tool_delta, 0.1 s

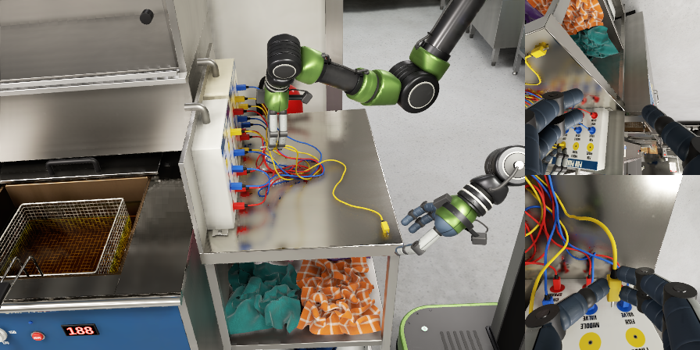R -31 686 1043, -11 97 -20, 18 -17 -97, 7, tips 0 -11 144, 12 13 146, -12 13 146. L 227 737 742, -62 73 30, -44 0 -90, 60, tips 0 39 145, 12 -38 147, -12 -38 147. Base. Camera 878, -5 60 80, 100 9 0

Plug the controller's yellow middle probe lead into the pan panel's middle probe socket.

R451470510501499507493t500522488i500480491m500481492 L500500500500500500501t500501500i500500500m500499500 B500500500
